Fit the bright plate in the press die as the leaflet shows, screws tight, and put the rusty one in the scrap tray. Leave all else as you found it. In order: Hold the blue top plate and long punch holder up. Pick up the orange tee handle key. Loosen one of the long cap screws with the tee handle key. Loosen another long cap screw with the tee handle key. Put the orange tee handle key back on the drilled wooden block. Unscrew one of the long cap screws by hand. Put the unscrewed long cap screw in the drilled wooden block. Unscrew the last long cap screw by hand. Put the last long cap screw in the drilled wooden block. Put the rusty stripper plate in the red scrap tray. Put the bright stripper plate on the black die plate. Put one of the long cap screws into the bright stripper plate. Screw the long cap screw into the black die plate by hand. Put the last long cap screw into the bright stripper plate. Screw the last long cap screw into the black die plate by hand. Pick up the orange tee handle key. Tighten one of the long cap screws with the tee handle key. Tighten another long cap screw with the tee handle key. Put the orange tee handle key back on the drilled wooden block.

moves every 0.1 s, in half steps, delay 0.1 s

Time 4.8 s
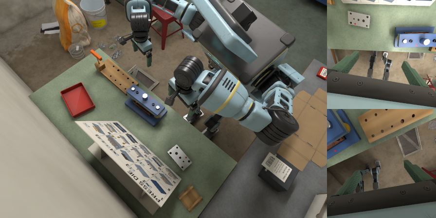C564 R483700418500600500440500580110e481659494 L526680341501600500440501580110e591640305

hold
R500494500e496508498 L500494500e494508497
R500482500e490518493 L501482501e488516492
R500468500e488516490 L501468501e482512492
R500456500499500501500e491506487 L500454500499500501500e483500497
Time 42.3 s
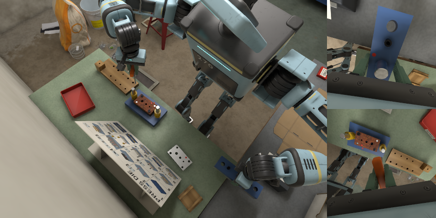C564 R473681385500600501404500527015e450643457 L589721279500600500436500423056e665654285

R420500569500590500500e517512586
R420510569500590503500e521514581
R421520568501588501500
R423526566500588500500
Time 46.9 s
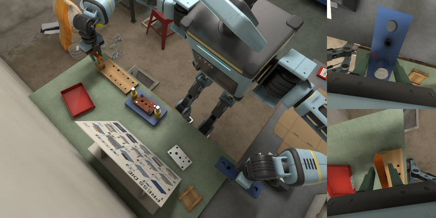C564 R422713426499600499567501574034e463655493 L589721279500600500436500423056e665653285

R512440495500514500500
R525450483500530500500
R542464466500550500500e489488485
R560478453500568500500e485486481
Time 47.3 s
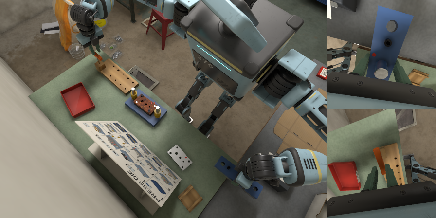C564 R426699423499600500578501562020e462653492 L589721279500600500436500423056e665653285

R567488446500578500500
R568496447500580500500
R567500449500580500500
R566504447499582499500
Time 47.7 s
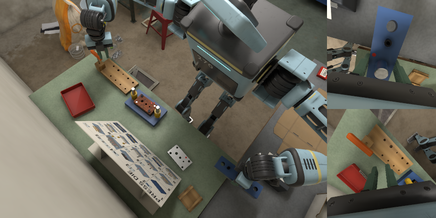C564 R440697411499600500600501509020e458651485 L589721279500600500436500423056e665654285

R566508447499582499500
R566510450500580500500e479490454
R566510450499580501500e481488453
R564512449499580501500e479492445
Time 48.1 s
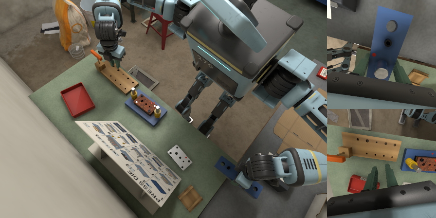C564 R453698401500600501590501457020e455650478 L589721279500600500436500423056e665654285

R566516447499582499500e480496437
R566518447499582499500e481498430
R564520449499582501500e484498424
R564526451500582500500e487502422
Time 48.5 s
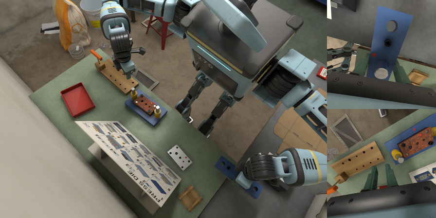C564 R470702387500600500542501409020e449649460 L589721279500600500436500423056e665654285

R561532451500586500500e490506422
R552544460499588501500e494514432
R539550472499582501500
R519542488499558499500
